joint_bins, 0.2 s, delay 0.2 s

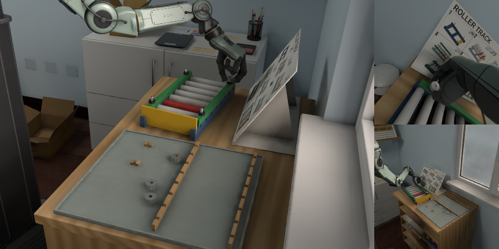R joints -54 37 58 -26 -68 46, 561 546 85, 0 0 -100, 98 21 0, 18, tips 13 37 147, 31 75 150, 8 72 148, -13 52 67. Torso joints 758. Base. Camera 1154 -717 668, -45 74 -49, 84 54 4

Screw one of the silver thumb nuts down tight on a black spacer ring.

128 128 128 128 128 128 43 123 122 129 128 133 129 128 130 128 128 128 128 128 128 128 128
